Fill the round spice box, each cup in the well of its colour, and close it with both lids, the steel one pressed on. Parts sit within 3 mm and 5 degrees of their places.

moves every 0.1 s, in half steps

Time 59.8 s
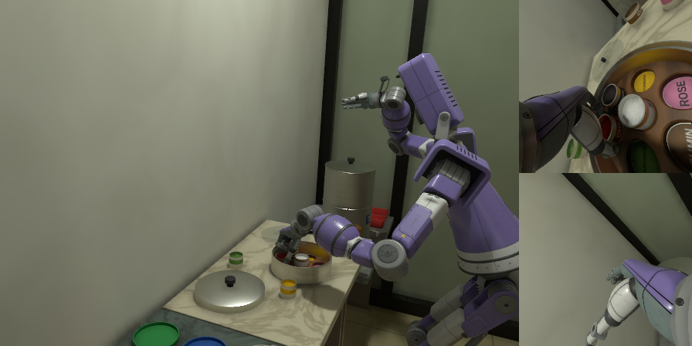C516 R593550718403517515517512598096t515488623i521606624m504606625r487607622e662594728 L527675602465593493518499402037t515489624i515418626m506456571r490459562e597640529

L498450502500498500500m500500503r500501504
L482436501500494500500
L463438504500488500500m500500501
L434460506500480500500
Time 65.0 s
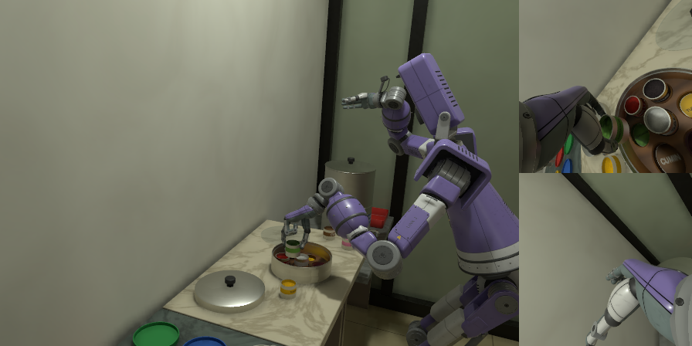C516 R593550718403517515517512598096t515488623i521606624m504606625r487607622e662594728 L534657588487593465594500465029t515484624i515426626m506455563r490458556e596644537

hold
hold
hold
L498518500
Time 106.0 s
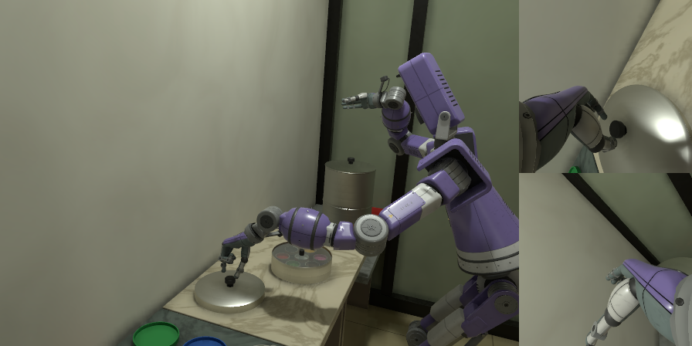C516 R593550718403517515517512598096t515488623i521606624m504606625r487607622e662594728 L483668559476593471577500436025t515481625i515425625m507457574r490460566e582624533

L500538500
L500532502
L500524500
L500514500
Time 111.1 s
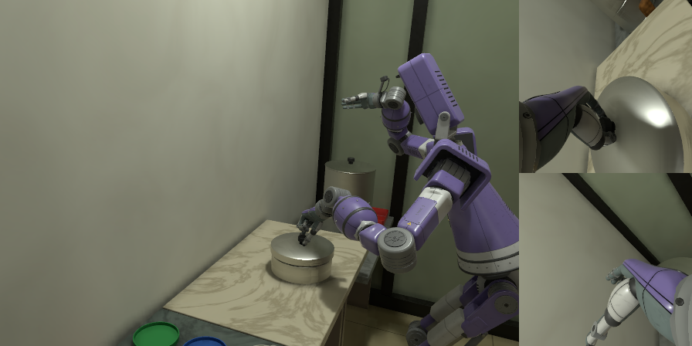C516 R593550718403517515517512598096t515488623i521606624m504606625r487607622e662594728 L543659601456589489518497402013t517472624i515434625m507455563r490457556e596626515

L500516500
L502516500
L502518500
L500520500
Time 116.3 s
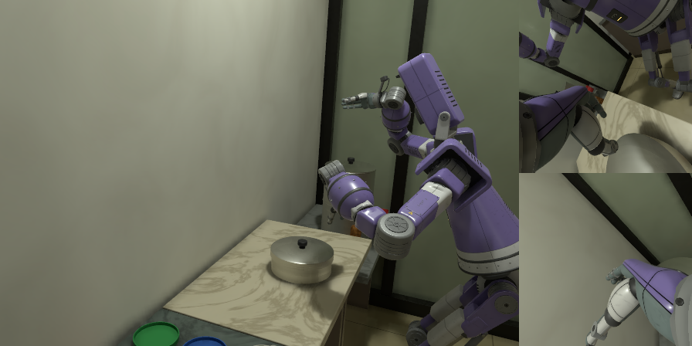C516 R593550718403517515517512598096t515488623i521606624m504606625r487607622e662594728 L571637600478594526424500435031t515485624i515421626m506456574r490460566e592615513

hold
hold
hold
hold
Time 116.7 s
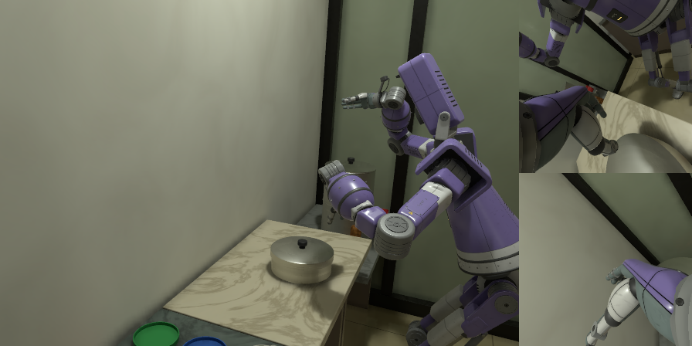C516 R593550718403517515517512598096t515488623i521606624m504606625r487607622e662594728 L571637600478594526424500435031t515485624i515421626m506456574r490460566e592615513

done
